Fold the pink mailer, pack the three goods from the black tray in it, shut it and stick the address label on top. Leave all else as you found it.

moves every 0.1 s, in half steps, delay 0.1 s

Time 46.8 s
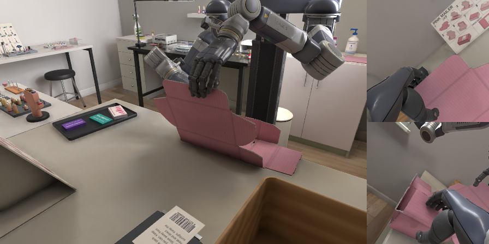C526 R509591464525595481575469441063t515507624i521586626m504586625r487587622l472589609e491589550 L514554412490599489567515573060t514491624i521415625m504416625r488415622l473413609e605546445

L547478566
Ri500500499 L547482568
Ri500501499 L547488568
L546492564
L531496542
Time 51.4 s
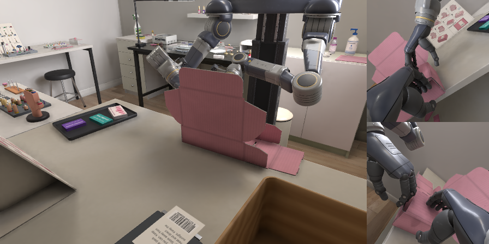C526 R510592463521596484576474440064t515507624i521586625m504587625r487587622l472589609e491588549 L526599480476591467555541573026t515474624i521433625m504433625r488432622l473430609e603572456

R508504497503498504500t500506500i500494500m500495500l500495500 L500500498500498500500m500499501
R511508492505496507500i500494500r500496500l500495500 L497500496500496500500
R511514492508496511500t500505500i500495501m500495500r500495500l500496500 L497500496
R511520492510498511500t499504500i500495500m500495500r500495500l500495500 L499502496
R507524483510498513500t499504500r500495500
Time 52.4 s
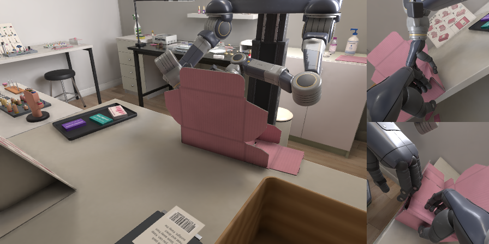C526 R511602459503600498583497445041t515518624i521573625m504575625r487573622l472575609e488583541 L526599479476591467554541574026t515474624i521433625m504433626r488432622l473430609e603572457

R499530504503482504500t500506499i500497500m500498500r500498499l500497500
R497526505500476502500r500498499
R499518504500482500500 Lm500499500
R496512503t500505500i500495500m500497500l500499500
R497508505t500506499m500497499l500498500
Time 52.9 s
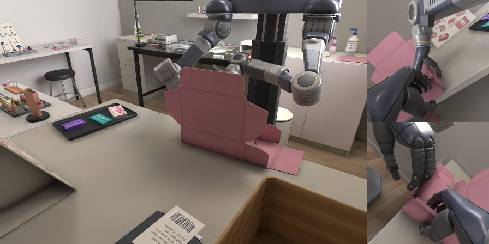C526 R510609459500600500591500458034t515523623i521572625m504574625r487569621l472571609e488582539 L526599479476591467554541574026t515474624i521433625m504433625r488432622l473430609e603572457

R495504505t501507499i500494499m500496499l500497500
R495500505t501508499i500493499m500496500l500497500
R495498505500500498500t501507499i500493499m500496500
R497498505497500496500t500507499i500493499m500497500l500498500
R499496504497500494500t500508498i499492498m500496499r500499500l500497500
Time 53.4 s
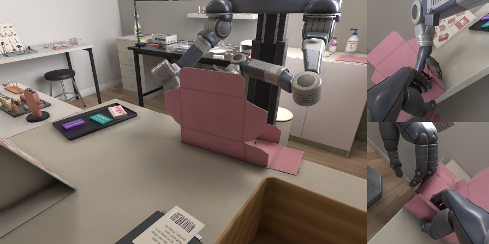C526 R509610460501600500591499458022t515531623i521567625m504568625r487569621l472568609e488583540 L526599479476591467554541574026t515474624i521433625m504433625r488432622l473430609e603572457

R499496504t501509498i499491498m500496499l500497500
R497496505497500496500t501510497i500491497m500496499l501497500
Rt502511497i500490498m500497500r500499500
Rt502512496i500489497m500497499l500498500
Rt502513496i499489497m500497499r500499500
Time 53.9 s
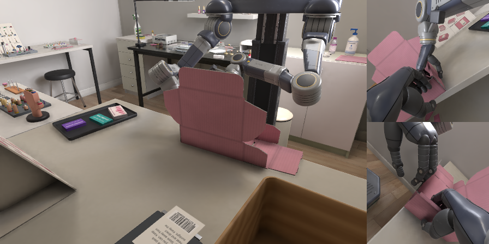C526 R508610461505600498590495458016t515533623i521564625m504564624r487568621l473564609e488584542 L526599479476591467554541574026t515474624i521433625m504433625r488432622l473430609e603572457

R502498502t502515495i499488496m500496499r500498500l500498500
Rt502515495i500488496
Rt502516494i500487496m500496499r500498500
Rt503516494i500487496r500498500l500499500
Rt503517494i499487496m500496499r500498500l500499500
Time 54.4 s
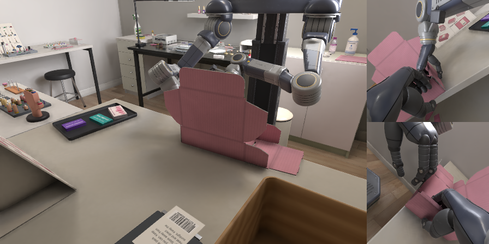C526 R508610461505600498590495458008t514537622i521560624m504560623r487566621l473562609e488584542 L526599479476591467554541574026t515474624i521433625m504433625r488432622l473430609e603572457

R502496502500500498500t503516494r500498500 Lm501499500
R500496502t503517494i499487496m500497500r500498500l500498500
R499496504497500496500t504518493i499486495m500496499r500498500l500498500
Rt504519492i499485494m500494498r500497499l500497500
R500498502498500498500t504521491i500483493m500493497l500497500
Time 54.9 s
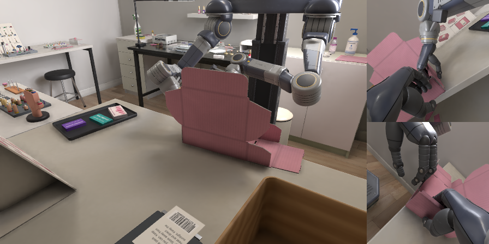C526 R507609461507600497590492458004t514540622i520559625m504559624r488563621l472559609e488584542 L526599479476591467554541574026t515474624i521433625m505433625r488432622l473430609e603572457

Ri500482493r500498499
Rt505523490m501493497 Lm499499500
Rt505524489i498481492m501492497r500499500l501498499
Rt504523490i499483493 L502498500502502500500
R502500502503500504500t503515494i500486495m500494498r500500501 L500486500504510497500
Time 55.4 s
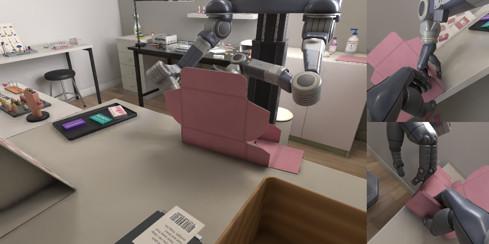C526 R507609461508600496590491458003t515540622i519559625m505558624r488560620l473557609e488584543 L526599479476591467554541574026t515474624i521433625m504432625r488432622l473430609e603572457

R504506499505500507500t503511496i502489496m500495498l499500500 L498472500505520495500m500500501
R504508499506500511500t502508498i500490497m500496499l499501500 L498464498507526495500
R504508501506500511500t501506498i500492497m500498499l500501500 L495464497507526495500m500501500e528472471
R502510502t501505499i500493498 L481476479511516490500e515470477
Ri500494498 L463488457512506486500e502476486
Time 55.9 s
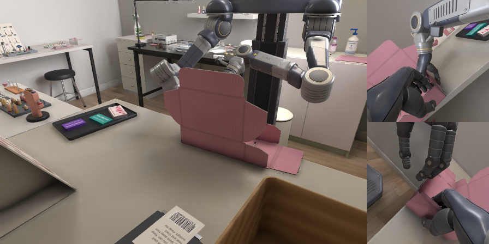C526 R507610461500600500591500458005t515537623i521558625m504557624r487560621l472557609e488583541 L524592478476594477569533564026t515474624i521433625m504432625r488432622l473430609e608567451

Rt501505499m500499500l500501500 L470502466509502491500e501490494
R500506502 L490512487
Rt500504499i499495499 L500518500
Rm500499500 L502522502
L502516502
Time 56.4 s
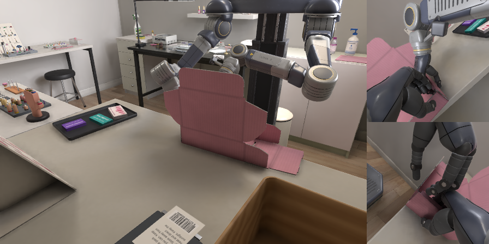C526 R507611461500600500591500457006t516537624i521558625m504557624r487560621l473558609e488583541 L519594473481596482572526564025t515474624i521433625m504433625r488432622l473430609e609565450

Rl500501500
Li501501501
Ri500496498 Lm500499501
hold
Rt500506498i500495498m500498499l500501500
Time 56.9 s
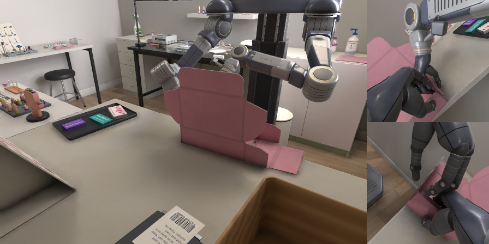C526 R507611461500600500590500457006t516537624i521558625m504557624r487560621l473559609e488583541 L519594473479596482571528564025t515474624i521433625m504433626r488432622l473430609e609566450

L500516500m500499500
L500518500
L502520502
Li500499501m500498500
hold
Lm500498500
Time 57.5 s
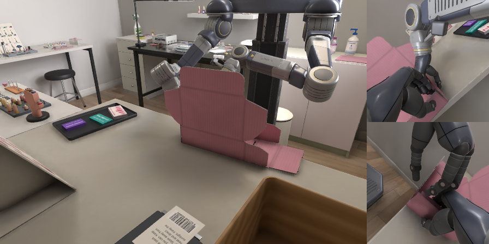C526 R508611461500600500590500457006t515537624i521558625m504557624r487560621l473560609e488583541 L519595473478596481571528564025t515474624i521433625m504433625r488432622l473430609e610567450

Rt500504499i500496499 L502516500
R500496502t500502500i500498500m500499500 L502498502
R500488500t500499500i500501500m500501500r500501500l500501500 L506476501503500493500e493482493
R497468496498496500500t500498500i500502500m500502500r500502500l500502500 L538472496507504493500e524484484
R497448492t500497500i500503500m500504500r500504500l500504500 L577484490508508489500i500500499e567494477
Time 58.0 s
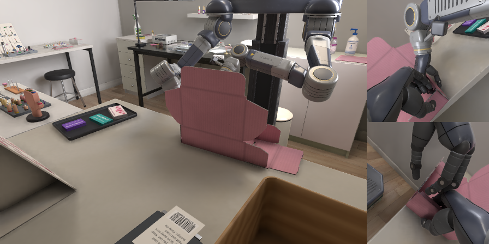C526 R507610461500600501591500458007t515536624i521558625m504557624r487560621l473560609e488583541 L520593473481597483572526564026t515474624i521432626m504432625r488432622l473430609e609565450

R499442494500506502500t500496500i500504500m500505500r500505500l500505500 L597494485510510486500m500501500e592500480
R502444498500516502500t500493500i500506500m500507501r500505500l500507500 L599498485512512486500e601500486
R502446500500522500500m500506501l500506500 L594502477510516488500e616500494
R502448500500522500500t500495500i500504500r500502501 L590504470507520491500e630498506
R511460492505522505500 L589506462505524493500e641494521
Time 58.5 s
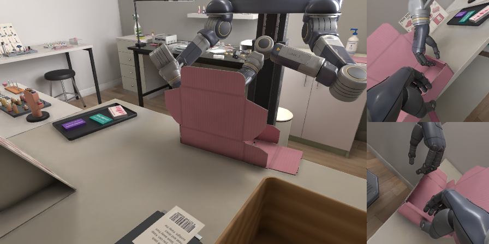C526 R506596460500600500587500450021t515529624i521565625m504565625r487567621l473568609e484578538 L544591468490599493581512558026t515474624i521432625m504432625r488432622l473430609e634564446

R524474484511524508500m500501500 L589508458505526495500e643486537
R531482481514522510500 L588508454505528495500
R533486479514522512500 L588508454505528495500
R541502475509514509500 L588508456505528495500
R550522472 L586508456505528495500
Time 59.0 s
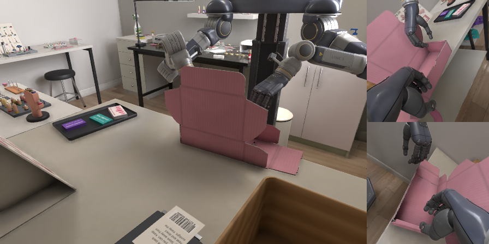C526 R512588456493599511573512433025t515527624i521567625m504567625r487568622l473569609e484572531 L568593457494600500593505536026t515474624i521432625m504432625r488432622l473430609e672560457

R539546478e518514487 L584508457505528495500
R521562489e513522506 L580508457503528495500
R508568497 L551504476501520496500
R504570499 L517500495
R502562502
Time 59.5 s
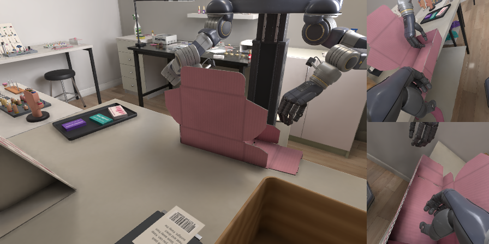C526 R521601450492599513572515432025t515527624i521567625m504567625r487568622l473569609e488576529 L589595446499600505599501513026t515474624i521432625m504432625r488432622l473430609e688556470

R498548502 L498500502500500500500
R498528502
hold
Ri500503501m500502501
Rm500503501 L498500500
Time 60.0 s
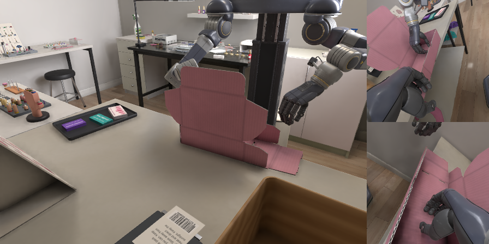C526 R521611450492599511572513432023t515527624i521565624m504565624r487568622l473569609e491580531 L590595446499600505599501513026t515474624i521432625m504432625r488432622l473430609e688556470

Ri500504502m499503502
Ri500505502m499504502
hold
Ri500506502m500504502 L496500501
Rm500505502
Ri500507502 L498500500
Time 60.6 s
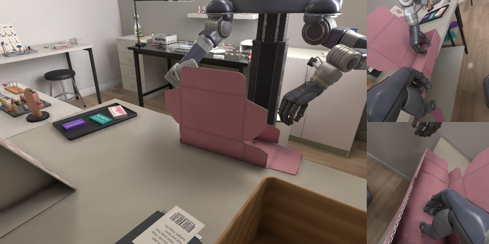C526 R521611450493599511572513432024t515527624i521565625m504566625r487568622l473569609e491580531 L589595446499600505599500513026t515474624i521432625m504432625r488432622l473430609e688556470

Rm500505502
Rm500505502
Ri501508502 Lt503499500i500497501
Rm500506502 Lt526487498i501481501m500489503r500496501
Ri500509501 Lt546468487i503451492m499463504r498478502l497491500
Ri500509501 Lt548450470i504439481m500433491r496449495l492473495
Lt525441457i504446473m500435481r496437482l490461487
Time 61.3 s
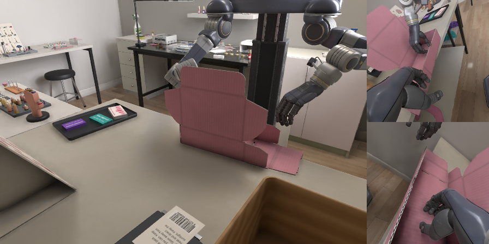C526 R521610450493599511572513432025t515527624i521566625m504567625r487568622l473569609e490580531 L589595446499600505599500513036t550456619i523400624m504409630r487419624l471425609e688556470

Lt497449459i502472481m501451473r497446474l491458477
Ri500509501 Lt486469476i501490490m501475480l495475483
Lt495490490i501497496m500495495r500492493l499490492
Lt496502504i502504504m500524516r500509507l499497497
Ri500509502m499506502 Lt494511513i502514512m500574521r503552522l502517511
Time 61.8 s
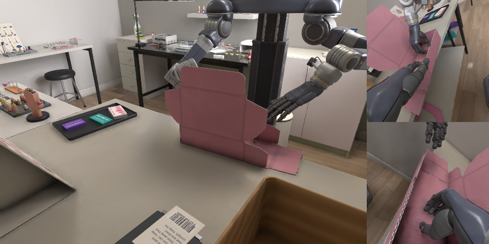C526 R521611450493599511572513432025t515527624i521567625m504567625r487568622l473569609e490580531 L589595446499600505599500513028t560398574i526360600m504350605r483358601l461381589e688556470

Lt484517518i502521516m501604484r506594498l510560511
Lt477520517i501523515m501584448r506591458l517581481
Ri500509502 Lt480513507i501516509m501541445r503553441l514562456
Lt488506502i500510505r501514459l509525455
Rm500505503 Lt497502499i500505502m500501492l503502481
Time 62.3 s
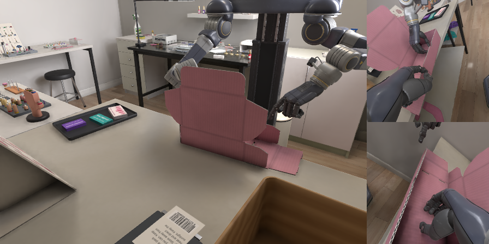C526 R521610450493599511572513432026t515527624i521567625m504568625r487568622l473569609e490580531 L589595446499600505599500513000t534419595i529387620m505461572r489462569l477464568e688556470

Lt500502500m500500494r500500494l501500495
L504510489t499502501m500499495l500499497
L515534467t500502501
Ri500509502 L508540450500498500500t500501500
L485518444
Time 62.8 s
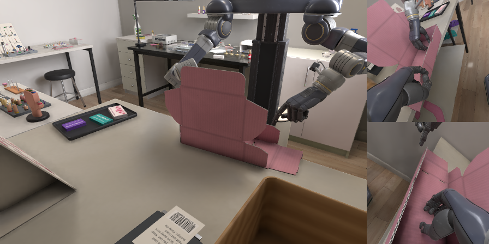C526 R521610450493599511572513432026t515527624i521567625m504568625r487568622l473569609e490580531 L591600441499600505599500513000t533422595i529390621m505460564r490462559l478463555e688558471

L462498447e458490448
L443492460e453484443
L434490478
L432492502i499499500
Ri500510501 L437492524
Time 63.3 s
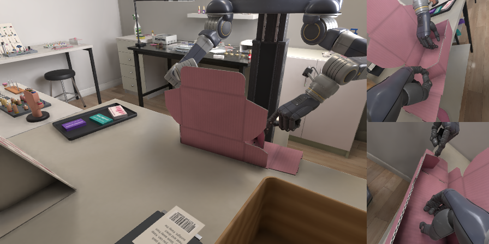C526 R521610450493599511572513432025t515527624i521567626m504567626r487568622l473569609e490580531 L578600431499600505599500513000t533422594i529392622m505460564r490462559l478463554e677557459

L446494543i500498500
L460498557i500497499e479494485
Rm500506502 L480500568i501497499
L495500557
L499500531
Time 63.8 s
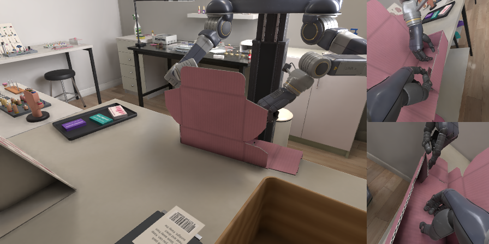C526 R521610450493599511572513432026t515527624i521568625m504567625r487568622l473569609e490580531 L568599445499600505599500514000t533422594i528390621m505460564r490462559l478463554e670556454

L504502489
L512500444i502500500
L523498413
L538496405e506490501
Ri500508502m500505502 L540496407500498500500i500501500
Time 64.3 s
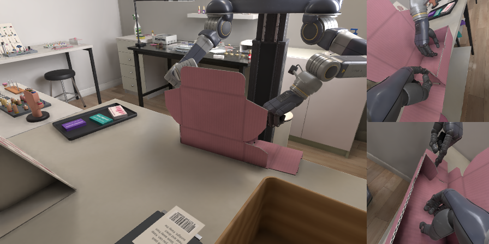C526 R521610450493599511572513432026t515527624i521568625m504568625r487568622l473569609e490580531 L571599433499600505599500514000t533422594i529389621m505460564r490462559l478463554e671556454

L530498404500496500500
L519502402500496500500
L511506399e463488473
Ri500508501 L496508406498496498500
L473512419
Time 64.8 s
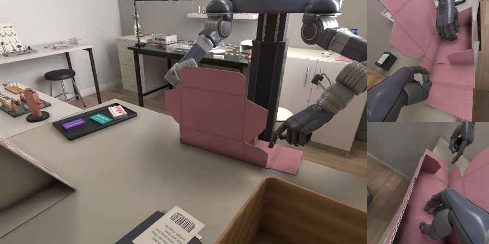C526 R521610450493599511572513432026t515527624i521568626m504568626r487568622l473569609e490580531 L578599406499600506599500516000t533422594i529390621m505460564r490462559l478463554e667554451

L456512452500496500500
L451508497
L467502535
L498498553498496500500e532500513
R501514504 L517494558498490500500
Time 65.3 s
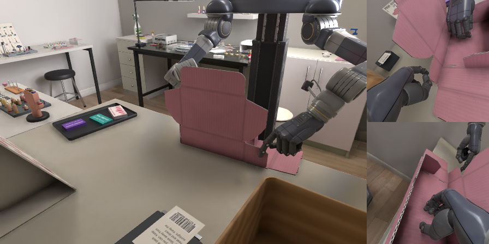C526 R521610450493599511572513432026t515527624i521568625m504568625r487568622l473569609e490580531 L568601402499600506598500519000t533422594i529390621m505460564r490462559l478463554e656554446

Ri500507501m499504501 L514492563500488500500
L500494565502488500500
L485494563500486500500
Rm500504502 L475494559500484500500e506488499
L461494551500482500500i501500500
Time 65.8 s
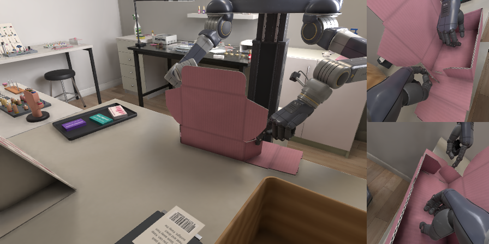C526 R521610450493599511572513432026t515527624i521567625m504567625r487568622l473569609e490580532 L569600419498600505595500531000t533422594i528391621m505460564r490462559l478463554e667554451

Ri501508502 L450496540500482500500
L441496527500484500500i501499500
L439498511502484500500
L439500495500482500500e441492475
L450502490500486500500i501498499
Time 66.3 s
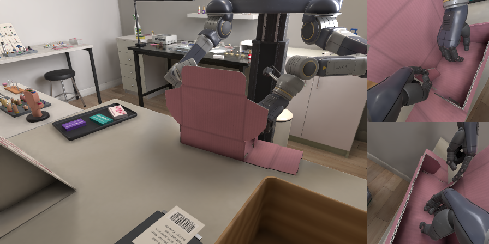C526 R521610450493599511572513432026t515527624i521567625m504568625r487568622l473569609e490580531 L554599426498600505588500547000t533422594i528392622m505460564r490462559l478463554e658552446

L475500494
L512498500500502502500i501496498
L556498506500514502500i501494498
L579500502498524502500i500496499
L577502486494526503500e570506534
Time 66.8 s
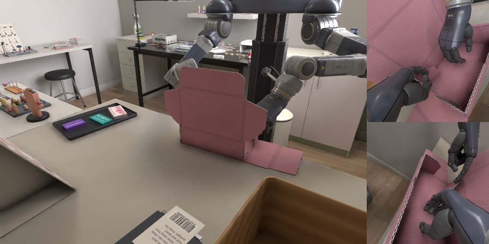C526 R521610450493599511572512432026t515527624i521568626m504568625r487568622l473569609e490581531 L557599425497600505590500544000t533422594i530389621m505460564r490462559l478463554e657552446

Ri500507501 L562502472493528505500i499501500e553506530
L545502467491528507500
L552508472490526514500
L581516486493522519500
L600526505494516525500
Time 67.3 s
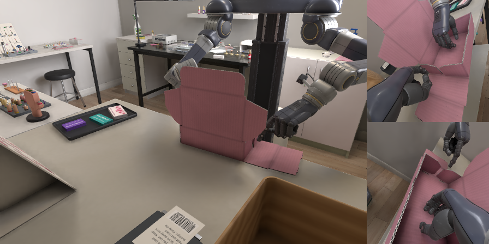C526 R521610450493599511572513432026t515527624i521567625m504568625r487568622l473569609e490580532 L574601418488599498597512520000t533422594i529390621m505460564r490462559l478463554e672557455

L595538528495510531500e559582620
L585548541495508535500e539586634
Rm500504502 L582550544493506535500
L564540537494504529500
L531520519
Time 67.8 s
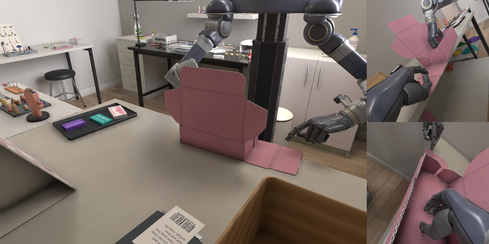C526 R521610450493599511572513432026t515527624i521567625m504567625r487568622l473569609e490581531 L598611426458590494590543511000t533422594i529390621m505460564r490462559l478463554e685580490

hold
hold
hold
L517534516500500512500
L529566528498500527500e464550566
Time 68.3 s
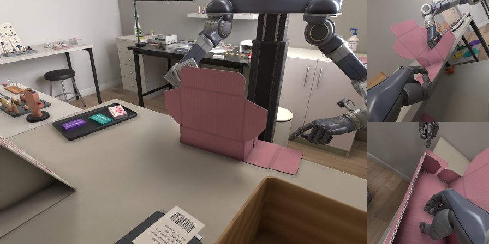C526 R521610450493599511572513432026t515527624i521567625m504567625r487568622l473569609e490580531 L600613428454589495588546510000t533422594i529390621m505460564r490462559l478463554e684583496

L513570516496500527500e458544543
L489558496497500519500
L472536474499502508500
L466510463
L474476474499504496500
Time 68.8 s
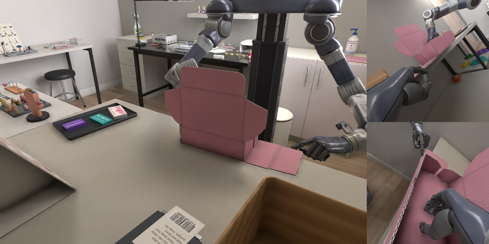C526 R521610450493599511572513432026t515527624i521567625m504567625r487568622l473569609e490580531 L599628427439579493578562509000t533422594i529390621m505460564r490462559l478463554e674593503

Ri501507502 L482450491501506492500e523476468
L482440499500510486500i499500500e532462457
L474442500501516480500
L467448497500520476500i499499500
L463454496500522474500
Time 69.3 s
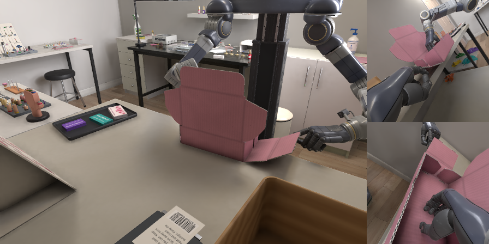C526 R521610450493599511572513431026t515527624i521567626m504568626r487568622l473569609e490580531 L593615425449586500586551500000t533422594i529391621m505460564r490462559l478463554e679585489

L461460496498522474500
L459466494496522476500i500499500
L456470493497524478500e473440415
L454474491495526479500
L452478491495526479500i500498499
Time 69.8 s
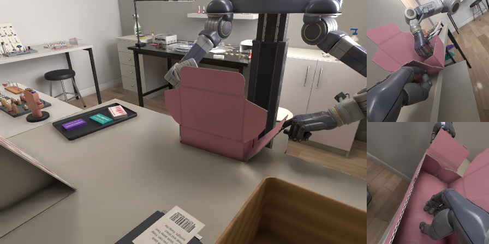C526 R521610450493599511572513431026t515527624i521567626m504567626r487568622l473569609e490580531 L583606423472596507593529478000t533422594i528391622m505460564r490462559l478463554e677569466

Ri500508501m500504501 L452480491493526479500i500497499
L455484495493526481500
L459488498494524485500
L476492500495514491500i501497498
L492496501497504496500i501496498
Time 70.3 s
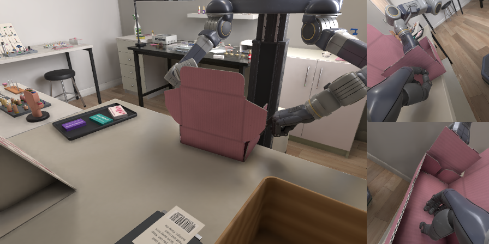C526 R521610450493599511572513431026t515527624i521568625m504568625r487568622l473569609e490581531 L572601421490599505588511455000t533422594i529391622m505460564r490462559l478463554e661557449

Li500496498
Rm500503501 Li500497498
Li500499500
Lt499507508i499500501m500501504
Lt497528524i496502502m500500523r500504511l501502503
Lt491557531i496503502m499474552r499493542l502502527
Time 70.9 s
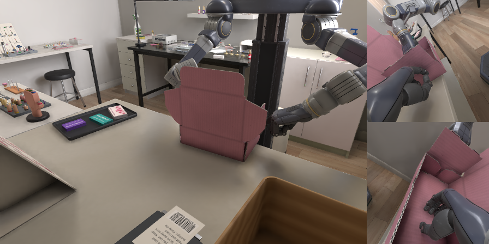C526 R521610450493599511572513431026t515527624i521568625m504568625r487568622l473569609e490581531 L572601421491599505588510454000t533425598i528391622m505461567r490462559l478463554e660556448

Ri501507501 Lt485578522i496504502m499441555r497459561l498480550
Lt486558509i497502501m499442537r496431549l491442547
Lt490540497i497499500m499461511r495441523l492431522
Li497498500m500483500r502468502l497456501
Lm500483498r502487498l501481494
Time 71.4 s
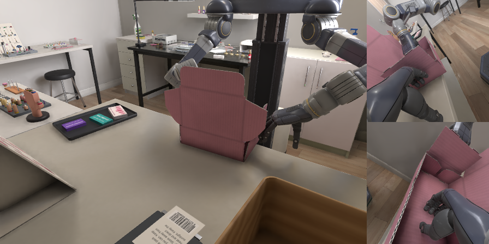C526 R521610450493599511572513431026t515527624i521568625m504568625r487568622l473569609e490581531 L572601421491599505588510454092t517506625i523395624m504404626r486402623l471406607e660556448

Lt499504499m500485498l501494496
Ri500506502m499502502 L498496502t499492501i500504501m500501499r500502499l500504502
L497482507503502506500t499483501i500512501m500512500r500511500l500511504
L496466511506502511500t500485501r500512500l500511504e506494501
Rm500503502 L497462507506502511500t500488500i500507499m500512500r500512500l500510502
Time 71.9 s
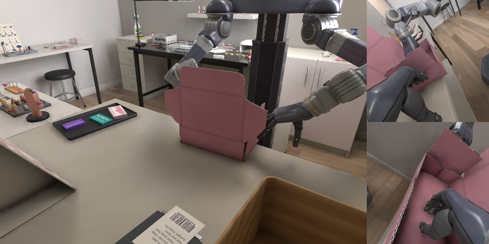C526 R521610450493599511572513432026t515527624i521567625m504567625r487568622l473569609e490581531 L571599422488599507588514454081t515500625i521404627m504402625r488402622l473408608e660556448

L500464500506500511500t500495500i500507499m500512500r500511500l500506501
L496470499506500511500t500493500i500510500m500512500r500511500l500504500
L488472502506500511500i500510500m500505500r500505500
Ri501507501m500503501 L484472504506500513500t500496500i500504500m500503500r500503500
L484476504506500511500t500499500
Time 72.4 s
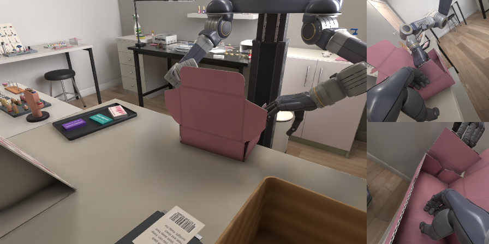C526 R521610450493599511572513432025t515527624i521567626m504567626r487568622l473569609e490580531 L569589422477596512585526455057t515489624i521418626m504417625r488417622l473416609e661556448

L479488509508500511500t500495500i500501500m500503500
L472502514506500511500t500492500i500504500m500503500r500501500
L468508517503500508500t500491500e486514500
L467510519503500506500t500502500i500500499m500498500e486510498
L467514521i500498500e486510498
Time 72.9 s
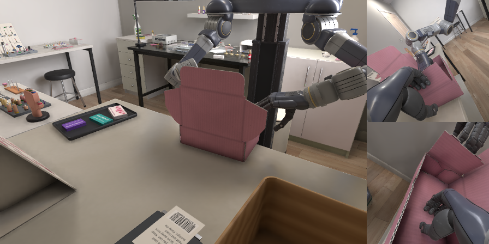C526 R521610450493599511572513432026t515527624i521567625m504567625r487568622l473569609e490580531 L562588426468593517582536456045t515481624i521421626m504422625r488418622l473416609e658559449

L467516521500500500500t500506500m500495500
L469516519497500492500
L472516518494500487500i500495501m500499500
Ri501508502m500504502 L478514516491500483500i500494500
L482516513489500483500i500494500
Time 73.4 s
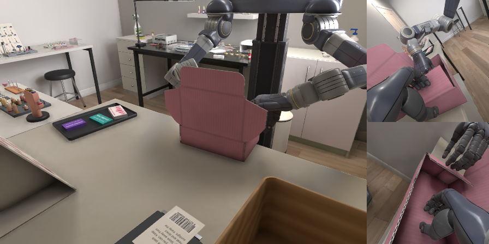C526 R521610450493599511572513431026t515527624i521567625m504567625r487568622l473569609e490580531 L554592430473595515584531456052t515487624i521421625m504418625r488418622l473416609e654560447

L485518510489500483500m500501500
L487518508492500485500i500497500
Rm500503501 L492512503495500491500i500501500
L498504502i500502500
L500500500500500498500m500498501e497492496
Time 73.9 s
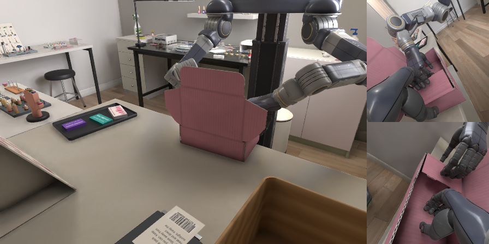C526 R521610450493599511572512431026t515527624i521568626m504568626r487568622l473569609e490580532 L552596432484598508587518454054t515487625i521417625m504420625r488418622l473416609e650556445

Le497492496
L500502500i500501500
L498504498t500496500i500504500m500503501r500504500l500505500
Ri500507501 L487512492495502493500t500495500i500505500m500505500r500505500
L475522484492504487500i500505500r500505500l500505500
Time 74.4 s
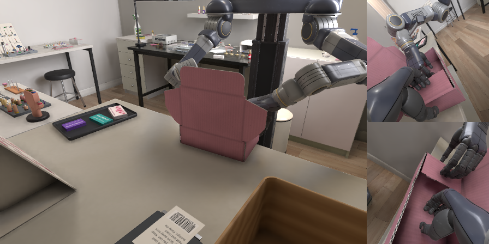C526 R521610450493599511572513431026t515527624i521568626m504568626r487568622l473569609e490580531 L551596431485599508587517454051t515486625i521420625m504420626r488420622l473419609e650555444

L480528487492506485500t500496500i500505500m500505500r500505500l500505500
R501506506 L493532495491508483500t500496500i500505500m500505500r500505500l500505500
R502468512504500501500 L502534500492508487500t500501500i500505500m500499500r500505500l500505500
R504430516502502500500m500501501 L502534502495510491500i500505500r500505500l500505500e481496497
R515426518494514499500i500497499m500498499 L504530501497514494500t500494499i500503500m500502500r500504500
